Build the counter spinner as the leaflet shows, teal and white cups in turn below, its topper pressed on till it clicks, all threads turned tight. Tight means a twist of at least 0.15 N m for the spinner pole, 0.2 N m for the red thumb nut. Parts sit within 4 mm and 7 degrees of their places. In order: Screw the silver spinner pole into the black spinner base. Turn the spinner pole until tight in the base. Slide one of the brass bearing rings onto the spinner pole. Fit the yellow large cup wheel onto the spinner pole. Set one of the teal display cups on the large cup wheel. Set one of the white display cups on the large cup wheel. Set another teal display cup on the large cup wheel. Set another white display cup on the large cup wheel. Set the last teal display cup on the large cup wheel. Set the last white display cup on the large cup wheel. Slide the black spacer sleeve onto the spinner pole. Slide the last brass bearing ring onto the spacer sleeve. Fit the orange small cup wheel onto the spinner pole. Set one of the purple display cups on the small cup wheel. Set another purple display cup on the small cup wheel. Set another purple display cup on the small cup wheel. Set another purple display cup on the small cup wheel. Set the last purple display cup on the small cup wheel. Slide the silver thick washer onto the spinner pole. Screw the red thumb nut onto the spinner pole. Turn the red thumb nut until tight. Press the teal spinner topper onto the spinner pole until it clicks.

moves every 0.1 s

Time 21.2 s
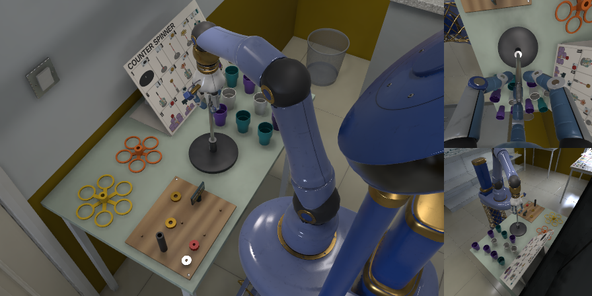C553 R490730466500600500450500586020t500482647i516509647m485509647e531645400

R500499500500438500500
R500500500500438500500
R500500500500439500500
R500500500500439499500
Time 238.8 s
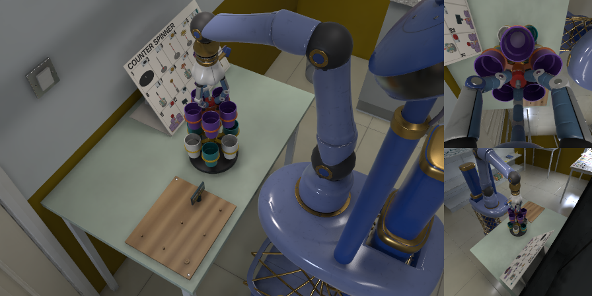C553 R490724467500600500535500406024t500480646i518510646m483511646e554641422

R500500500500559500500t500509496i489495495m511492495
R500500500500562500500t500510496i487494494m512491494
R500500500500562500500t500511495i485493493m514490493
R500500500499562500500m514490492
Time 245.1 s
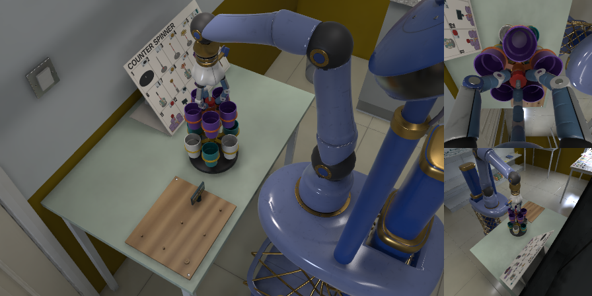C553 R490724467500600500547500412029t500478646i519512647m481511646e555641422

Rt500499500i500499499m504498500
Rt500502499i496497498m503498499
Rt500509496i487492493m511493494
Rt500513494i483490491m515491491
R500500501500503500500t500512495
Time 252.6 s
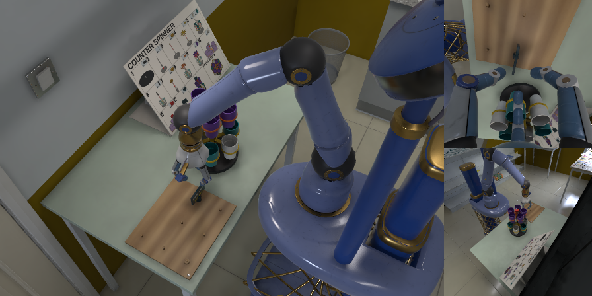C553 R478760423500600500429500571047t500469647i527516646m473516647e540644415

R498524491500470501500
R499518494499478501500
R500509497499488500500
R500503499500496500500
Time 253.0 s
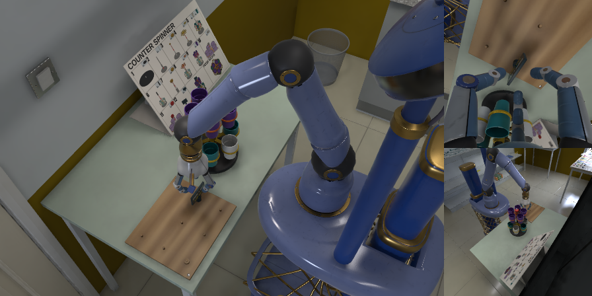C553 R478767421500600500413500549047t500469647i527516646m473516647e535646416

hold
hold
R501508501t500503500i498499500m502498500
R501516501500501500500t500505500i496498500m504497500
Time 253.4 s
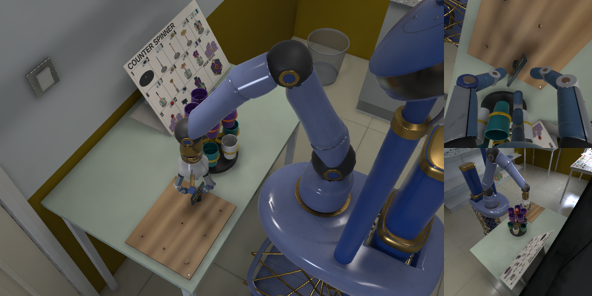C553 R478769421500600500413500549045t500470647i527516646m474515647e534647416

R501520501t500505500
R500520500t500505500i496498500m504498500
R500520500t500505500i497498500m504498500
R500518500t500505500i497498500m504498500
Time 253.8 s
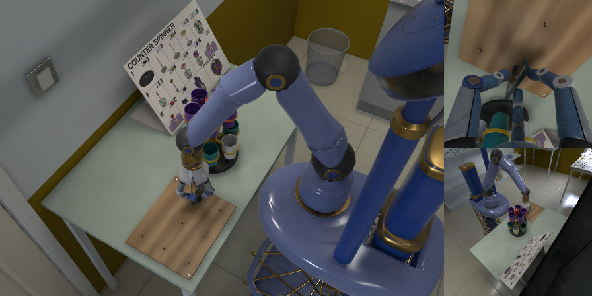C553 R478778421500600500413500550033t500477647i522513646m478512647e528650417

R500510500t500505500i497498500m504498500
Rt500505500i497498500m504498500
Rt500505500i497498500m504498500
Rt500505500i496498500m504497500
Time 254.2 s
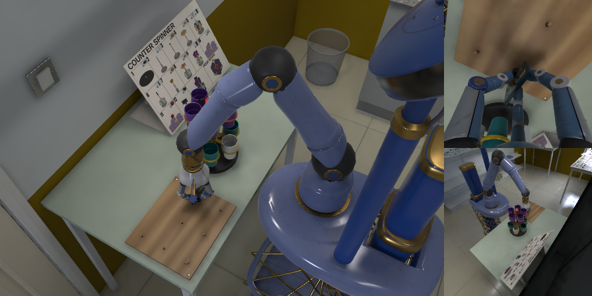C553 R478779421500600500413500550023t500483647i519511646m483510647e526651417

Rt500505500i496498500m504497500
Rt500505500i496498500m504497500
Rt500505500i496498500m505498500
Rt500505500i496498500m505498500
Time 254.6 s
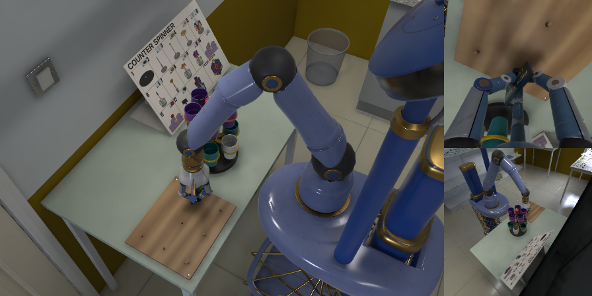C553 R478779421500600500413500550013t500488647i515509647m487508647e526651417

Rt500500499i496497500m505497500
Ri496497500m500499499
Rt500500499i496496500
Ri495497500
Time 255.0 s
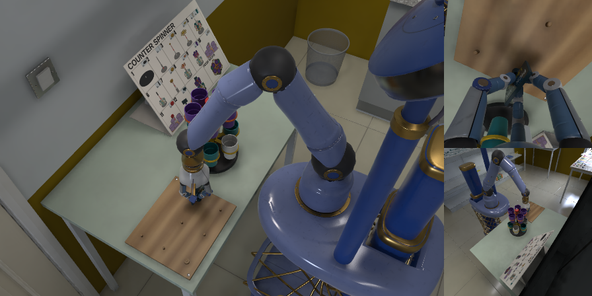C553 R478779421500600500413500550011t500487647i511507647m489507646e526651417

Rt500501500i495497500m499500500
R500495500t500503499i496497498m503498499
R500485500t500512494i487492491m513492493
R500472502t500519489i480487483m521487485
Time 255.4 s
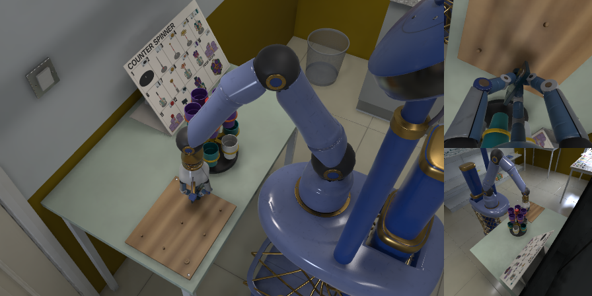C553 R478775421500600500413500550004t500488646i506506645m493506645e528650417

R500459504t500522486i478485481m522486483
R499450507t500521487i481485483m518487485
R498446512i481485484m520487484
R498445518i482484484
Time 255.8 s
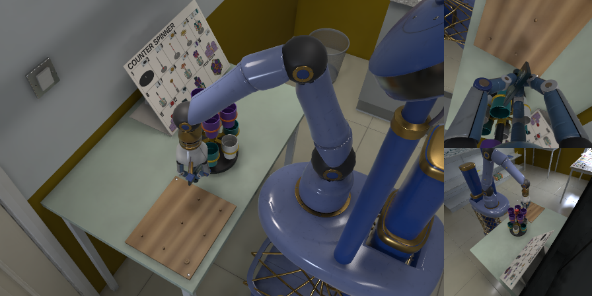C553 R478755425499600500413499550002t500489646i505505645m494505644e541644416

R497445521
R497445523
R497446524t500520488i479485482
R500448527
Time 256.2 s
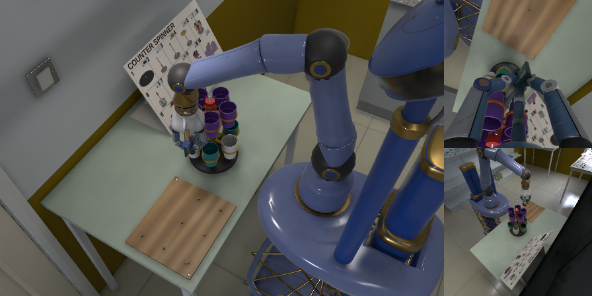C553 R477732434499600500413500549002t500489646i505505644m494505644e551641416

R504451532500501499500
R509456537
R515463543
R519470546
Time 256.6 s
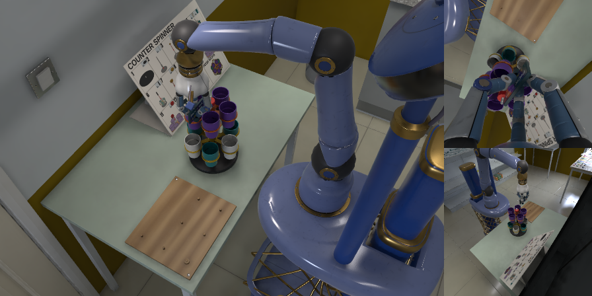C553 R481714450500600499414500550002t500489646i505505644m494505644e555640417

R520475547
R519481543
R515486534
R510492521
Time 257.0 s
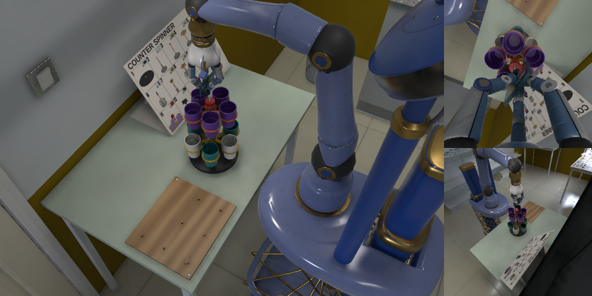C553 R488707466500600499414500550002t500489646i505505644m494505644e555640420

R505497509
hold
hold
hold
R499505499499501499500
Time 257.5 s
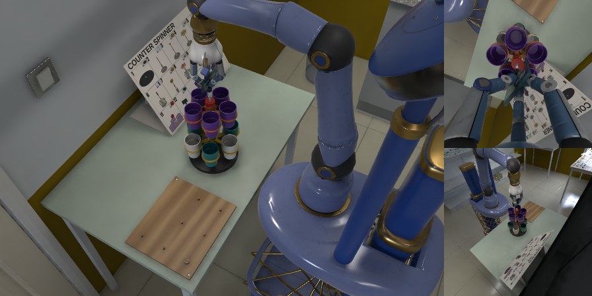C553 R489707467500600499414500550002t500489646i505505644m494505644e555640420

R498510499497501497500
R499513499
R499512500
R501509500499500500500
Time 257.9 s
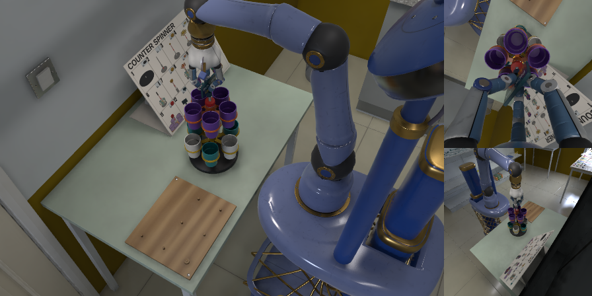C553 R489711467503600497414504551002t500489646i505505644m494505644e553641422

R500506500
R500504500
hold
hold
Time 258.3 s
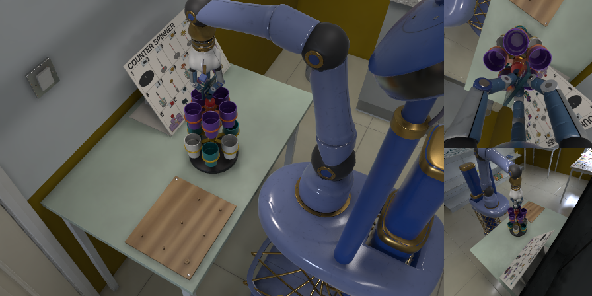C553 R489713467503600496414505551002t500489646i505505644m494505644e553641422

hold
R500503500t500524485i475483477m524484479
R500506500t500525484i474482476m525483478
R500506500i473482475m526483477
R500505500
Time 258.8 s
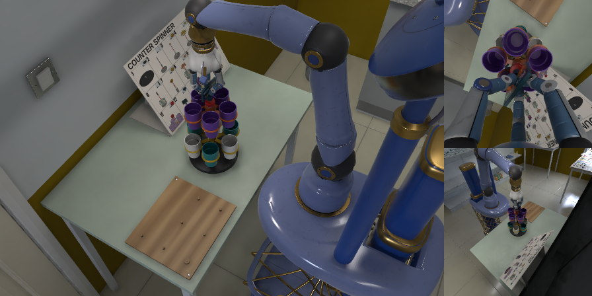C553 R489715467503600496414505551001t500490646i505505644m494505644e552641422

R500505500
R499507500
R499509500
R500510500
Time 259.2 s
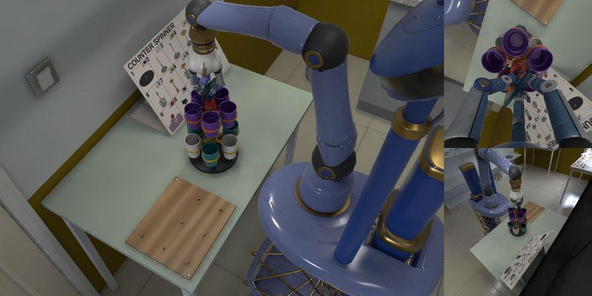C553 R489716467502600496414504551001t500490645i504506644m494506643e552641422

R500510500
hold
R499506500
R499503500
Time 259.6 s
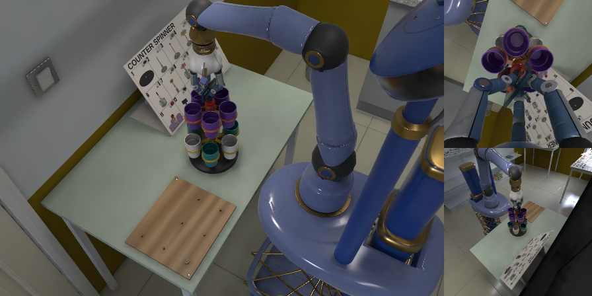C553 R489716467503600496414504551001t500490645i504506644m494506644e552641422

R499500500
R499497500
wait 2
Rt500519488i479485482m520487484
R499499500t500507496i492495495m507495495
Rt500499500i501500500m499500500
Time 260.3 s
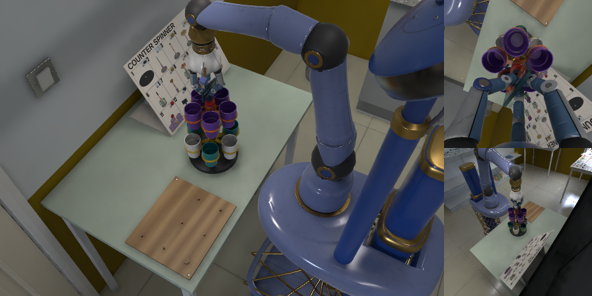C553 R489715467503600496414505551003t500488646i505506645m494506644e552641422

R500498499t500499500i501501500m499501500
R500489499t500499500i501501500m499501500
R501478499t500499499i501501499m499501499
R503471498t500495500i506503500m495502500
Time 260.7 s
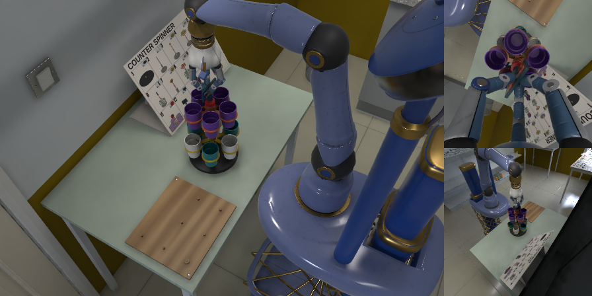C553 R489709467503600496414504551008t500486646i507508645m492508644e553641422

R507469496t500487500i513506501m488505501
R516473489501500501500t500483500i520508501m482508502
R525479483502500501500t500482500i520509501m480510502
R532485479502500501500t500487501i515507501
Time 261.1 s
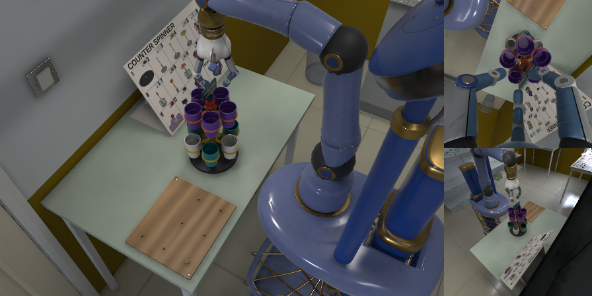C553 R497699461501600498414502551047t500467646i526516646m473516646e561639417

R533488479501500501500i509504501
R528490481501500501500t500497500m496502500
R521493486
R511497493
